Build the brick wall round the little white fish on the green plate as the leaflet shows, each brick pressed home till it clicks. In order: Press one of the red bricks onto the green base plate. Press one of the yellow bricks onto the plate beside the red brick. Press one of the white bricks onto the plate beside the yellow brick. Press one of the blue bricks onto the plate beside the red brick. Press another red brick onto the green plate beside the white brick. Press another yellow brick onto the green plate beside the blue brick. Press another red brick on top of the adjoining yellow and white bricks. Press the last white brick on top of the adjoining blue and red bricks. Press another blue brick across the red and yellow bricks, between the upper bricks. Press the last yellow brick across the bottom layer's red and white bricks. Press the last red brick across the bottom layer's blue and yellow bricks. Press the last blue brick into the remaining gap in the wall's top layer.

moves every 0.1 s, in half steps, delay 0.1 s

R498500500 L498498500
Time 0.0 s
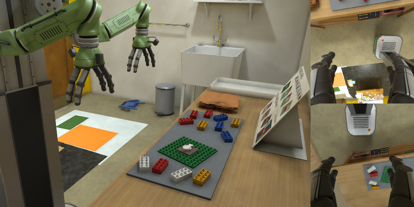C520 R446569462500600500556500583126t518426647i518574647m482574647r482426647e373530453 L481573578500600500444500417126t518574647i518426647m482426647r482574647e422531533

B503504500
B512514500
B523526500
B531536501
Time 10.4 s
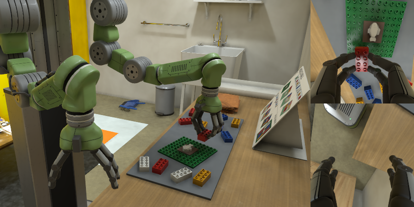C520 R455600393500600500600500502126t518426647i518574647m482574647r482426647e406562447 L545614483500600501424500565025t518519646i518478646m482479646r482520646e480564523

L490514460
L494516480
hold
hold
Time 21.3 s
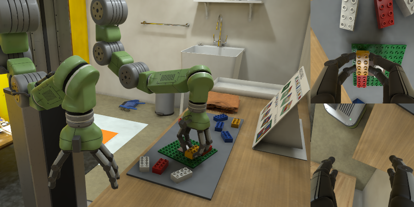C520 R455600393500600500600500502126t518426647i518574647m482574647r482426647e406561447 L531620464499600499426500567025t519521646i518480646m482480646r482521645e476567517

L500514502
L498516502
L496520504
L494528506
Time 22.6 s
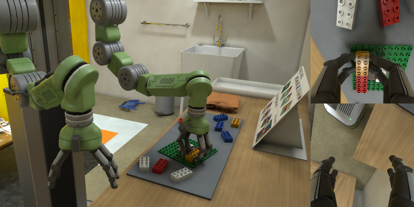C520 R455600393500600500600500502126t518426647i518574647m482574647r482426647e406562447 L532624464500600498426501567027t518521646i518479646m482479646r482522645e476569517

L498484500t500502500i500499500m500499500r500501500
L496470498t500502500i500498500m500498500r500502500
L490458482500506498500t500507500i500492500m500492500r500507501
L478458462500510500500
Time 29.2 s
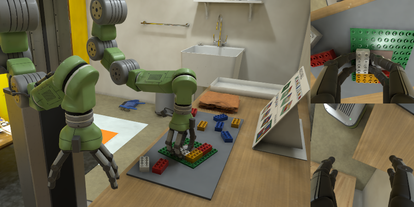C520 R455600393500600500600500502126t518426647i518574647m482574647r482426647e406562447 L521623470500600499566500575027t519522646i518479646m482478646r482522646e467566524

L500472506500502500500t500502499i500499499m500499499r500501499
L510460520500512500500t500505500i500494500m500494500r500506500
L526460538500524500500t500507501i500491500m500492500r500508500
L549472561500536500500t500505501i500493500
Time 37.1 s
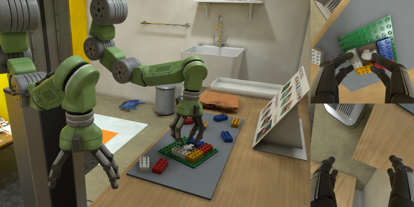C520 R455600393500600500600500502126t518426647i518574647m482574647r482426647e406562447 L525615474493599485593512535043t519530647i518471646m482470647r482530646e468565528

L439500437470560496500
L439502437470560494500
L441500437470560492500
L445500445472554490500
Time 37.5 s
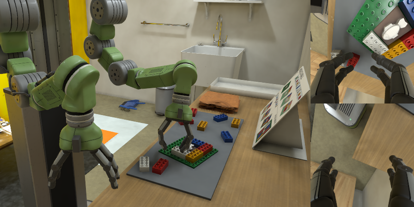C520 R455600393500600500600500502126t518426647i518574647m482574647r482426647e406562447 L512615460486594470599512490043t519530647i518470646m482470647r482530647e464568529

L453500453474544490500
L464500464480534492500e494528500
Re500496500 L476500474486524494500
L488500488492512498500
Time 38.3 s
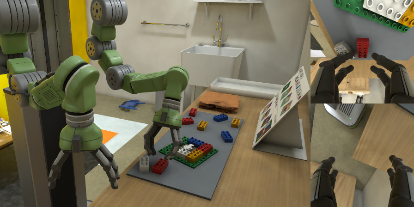C520 R455600393500600500600500502126t518426647i518574647m482574647r482426647e406561447 L502615449480589459590500457043t519530647i518470646m482470647r482530647e462573529

L502536506498498500500t500495500i500505500m500505500r500494500
L502538504t500495500m500505500
L500526502t500495500i500505500m500505500r500494500
L498514502t500495500i500505500m500505500r500494500
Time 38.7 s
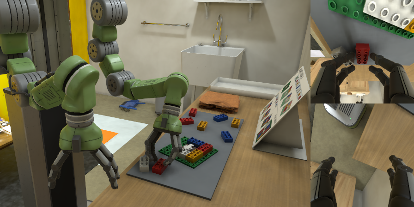C520 R455600393500600500600500502126t518426647i518574647m482574647r482426647e406561447 L503621450481589458591500457034t519524647i518475646m482475647r482524647e461580530

Lt500495500i500505500m500505500r500494500e504518496
Lt500501500i500499500m500505500r500494500
L500500502t500501500i500499500m500505500r500494500
Lm500505500r500494500
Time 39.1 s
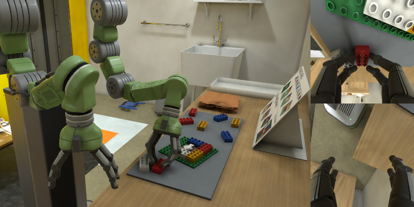C520 R455600393500600500600500502126t518426647i518574647m482574647r482426647e406561447 L503623450481589458591500458030t519523647i518476647m482481647r482517647e461582530

Lm500505500r500494500
Lm500505500r500494500
Lm500505500r500494500
Lm500505500r500494500e502506498
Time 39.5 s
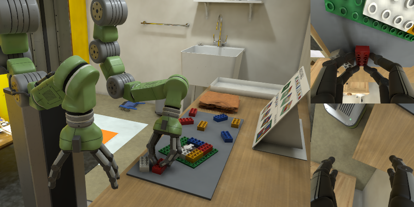C520 R455600393500600500600500502126t518426647i518574647m482574647r482426647e406561447 L503623450481589458591500458031t519523647i518476647m482487647r482511647e461582530

Lm500505500r500494500
Lm500505500
Lm500505500
Lt500489496i500515495m500514493r500485492
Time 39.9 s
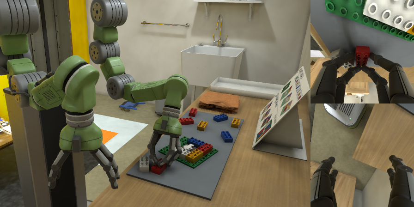C520 R455600393500600500600500502126t518426647i518574647m482574647r482426647e406561447 L503623450481589458591500458031t519523647i518476647m482492647r482505648e462583529

Lt500479492i500529488m500527484r500472482
Lt500472487i500538480m500535474r500463472
Lm500534476
Lr500464474
hold
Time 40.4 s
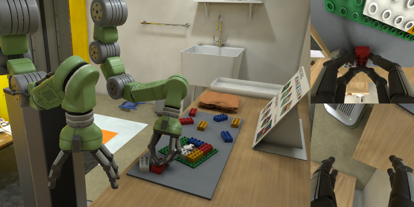C520 R455600393500600500600500502126t518426647i518574647m482574647r482426647e406561447 L503623450481589459591500458025t519519646i518478646m482494646r482504646e462583529

hold
L498498502
L498486502
L500470504
L504456514500506500500
L510450532502512500500
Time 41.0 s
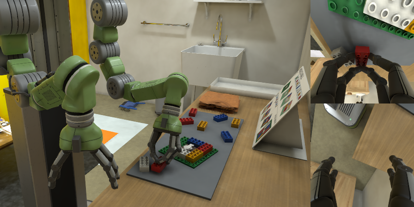C520 R455600393500600500600500502126t518426647i518574647m482574647r482426647e406561447 L503620450481589458591500458025t519519646i518478646m482494646r482504646e462583529

L523460560502518500500
L531476584502522500500
L535490598500524500500
L535498598500524500500
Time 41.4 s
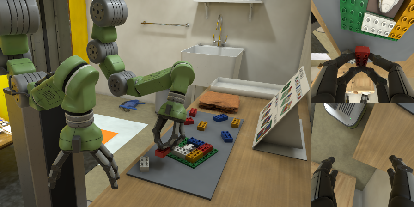C520 R455600393500600500600500502126t518426647i518574647m482574647r482426647e406561447 L507612461477589461585500448025t519519646i518478646m482494646r482504646e464579531

L531504584502522500500
L525508566502518500500
L514512542502512502500
L506514524
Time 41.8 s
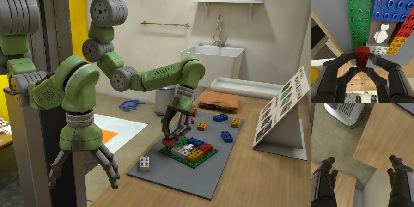C520 R455600393500600500600500502126t518426647i518574647m482574647r482426647e406561447 L514613479471589465576500435025t519519646i518478646m482494646r482504646e465575534

L502510510500504500500
hold
L498500502
hold
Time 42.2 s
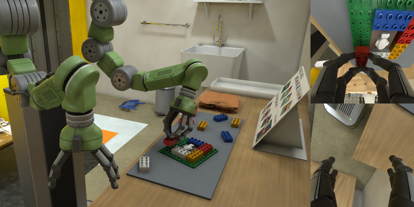C520 R455600393500600500600500502126t518426647i518574647m482574647r482426647e406561447 L515615481469589466574500433025t519519646i518478646m482494646r482504646e465575534

L498500502500498500500
L502502500500494502500
L504506502498492502500
L504512502498494502500
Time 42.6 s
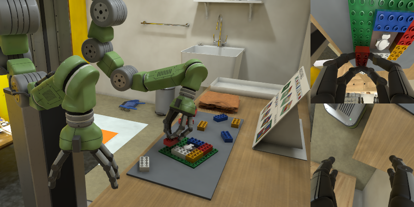C520 R455600393500600500600500502126t518426647i518574647m482574647r482426647e406561447 L515615481469589465576501435025t519519646i518478646m482494646r482504646e465575534

L502516500
L502518500
L500518500
L500516500
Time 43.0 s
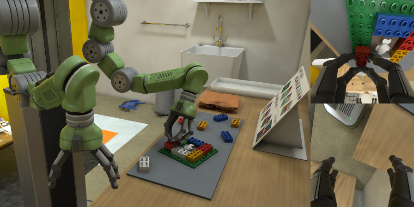C520 R455600393500600500600500502126t518426647i518574647m482574647r482426647e406561447 L515619481469588464577501436025t519519646i518478646m482494646r482504646e465577534

L498514500
L496514500502500496500
L496516502504500494500
L494522502506500494500
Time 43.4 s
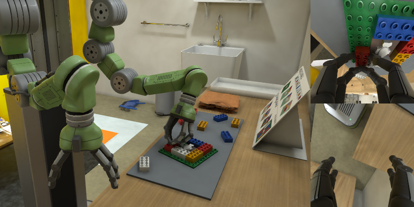C520 R455600393500600500600500502126t518426647i518574647m482574647r482426647e406561447 L516621481471589465577500436025t519519646i518478646m482494646r482503646e465578535

L494530504506500496500
L492532504506500498500
L492538506506500498500
hold
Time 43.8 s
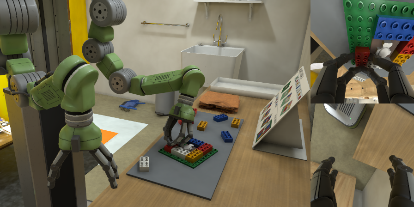C520 R455600393500600500600500502126t518426647i518574647m482574647r482426647e406561447 L515622481474591467577498436025t518519646i518479645m482494645r482503645e464579535

L492538506
hold
hold
L494528504502500506500t500487495i500520493m500519491r500481490
L498516504498500508500t500501500i500501500m500501500r500499500
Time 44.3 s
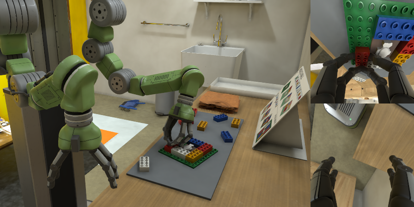C520 R455600393500600500600500502126t518426647i518574647m482574647r482426647e406561447 L515622481475591467577498436025t518519646i518479645m482494645r482503645e464579535

L500508502496500508500i500499500m500499500r500501500
L500498502496500506500t500501500i500499500m500499500r500501500
L498484500496500504500t500502501i500499500m500499500r500502500
L500472502500498504500t500503501i500499500m500499500r500502500
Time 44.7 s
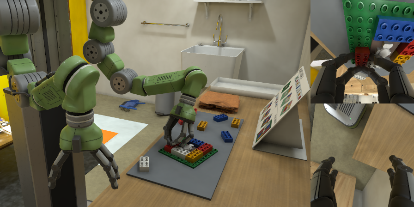C520 R456600393500600500600500502126t518426647i518574647m482574647r482426647e406561447 L516622481470588464577500437030t518522646i518476646m482491646r482505646e465579535

L508466510508486504500t501509500i500492500m500488500r500512500
L520472520518472506500t501510500i500489500m500481500r500521500
L534482530526456510500t500507500i500493500m500483500r500521500
L546490537530444510500t500501501i500498501r500514501
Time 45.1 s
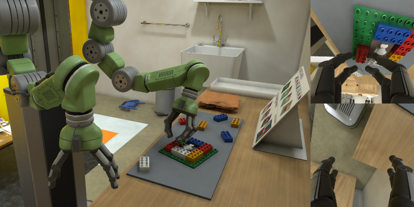C520 R455600393500600500600500502126t518426647i518574647m482574647r482426647e406561447 L519616483472590467585507448047t519531646i518468646m482478646r482519646e466576534

L550496541532438510500t500498501i500502501m500495501
L550498541534436508500t500498500i500503500e526480494
L550498541532434506500i500503500m500499500e526476494
L550498541532434504500r500501500
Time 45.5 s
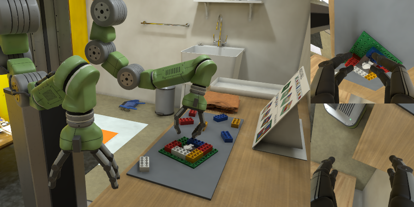C520 R456600393500600500600500502126t518426647i518574647m482574647r482426647e406561447 L530615492478595477598521493045t518530647i518469647m482470647r482529647e472573533

L548500541530434502500
L550500541528434498500
L550498541526434496500
L550498541526432496500
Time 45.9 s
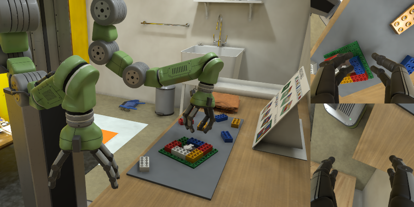C520 R455600393500600500600500502126t518426647i518574647m482574647r482426647e406561447 L541615501486598489589518543044t518530646i518470647m482470646r482530647e478571532

L550498541526432494500
L550498541524432490500
L550498541522432488500
L550498541520432486500
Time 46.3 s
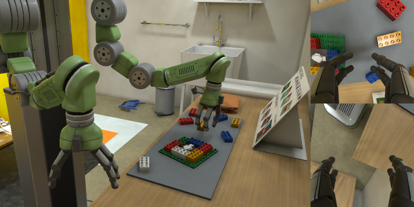C520 R455600393500600500600500502126t518426647i518574647m482574647r482426647e406561447 L552615510493600501558503582044t518530646i518470647m482470646r482530647e484571531

L550498541520432484500
L550500541518432484500
L550500541516432482500
L550498541516432478500
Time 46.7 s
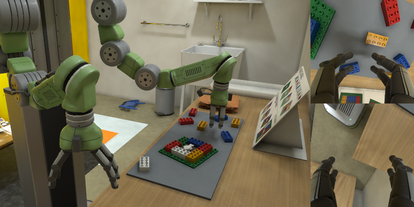C520 R455600393500600500600500502126t518426647i518574647m482574647r482426647e406561447 L564615520501599514506486599044t518530646i518470647m482470646r482530647e492572530

L548498541516432476500
L548498541514432474500
L550498541512432472500
L550498539510434470500
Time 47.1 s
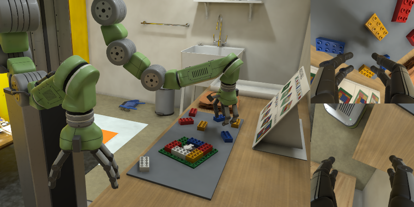C520 R455600393500600500600500502126t518426647i518574647m482574647r482426647e406561447 L574615527507597525462480590044t518530646i518470647m482470646r482530647e496573530

L550498539508436468500
L548498539508438466500
L544498537506442466500
L536500532504450470500
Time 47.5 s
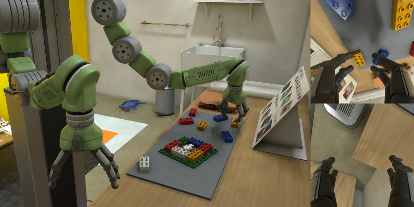C520 R455600393500600500600500502126t518426647i518574647m482574647r482426647e406561447 L585615536514592535423488562044t518530646i518470647m482470646r482530647e501571530

L526500524504464478500
L518500516502476484500
L508498508502488490500
hold
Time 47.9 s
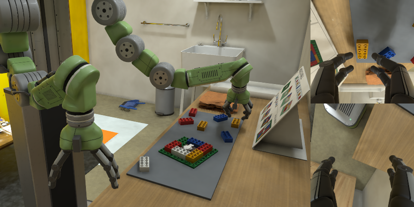C520 R455600393500600500600500502126t518426647i518574647m482574647r482426647e406561447 L591615541518589541409499542044t518530646i518470647m482470646r482530647e504570530

hold
hold
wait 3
L496498498
hold
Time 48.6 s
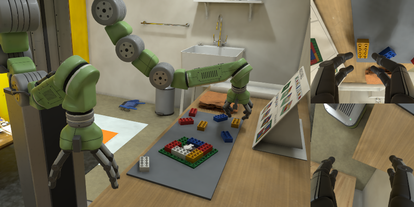C520 R455600393500600500600500502126t518426647i518574647m482574647r482426647e406561447 L591615541519589542409500541044t518530646i518470647m482470646r482530647e504570530

hold
hold
L498518504t500495500i500505500m500505500r500495500
L498534508498498500500
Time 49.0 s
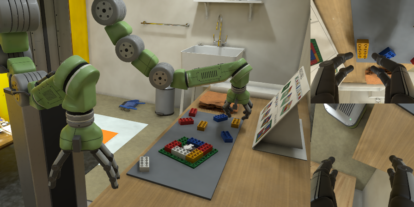C520 R455600393500600500600500502126t518426647i518574647m482574647r482426647e406561447 L591616540519589542409500541043t518530646i518470647m482471646r482530647e504570530

L498536506t500495500i500505500r500495500
L498524502t500495500i500505500m500504500r500494500
L498512500t500495500i500505500m500504500r500495500
L498504500t500495500i500505500m500504500r500494500
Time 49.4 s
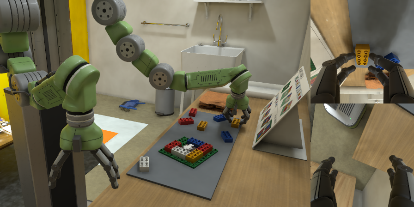C520 R456600393500600500600500502126t518426647i518574647m482574647r482426647e406561447 L591622541518589541409500541030t518523647i518477647m482476646r482523647e503571531

Lt500501500i500500499m500504500r500494500
Lm500504501r500494500
Lm500504501r500494500
Lm500505500r500494500
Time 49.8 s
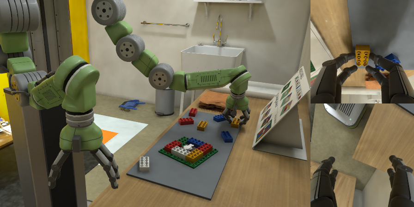C520 R455600393500600500600500502126t518426647i518574647m482574647r482426647e406561447 L591623541518589541409500541031t518523647i518477646m482481647r482516647e503571531

Li500499501m500506500r500494500
Lm500506500r500494500
Lm500503500r500497500
Lt500493498i500509497m500509496r500490495
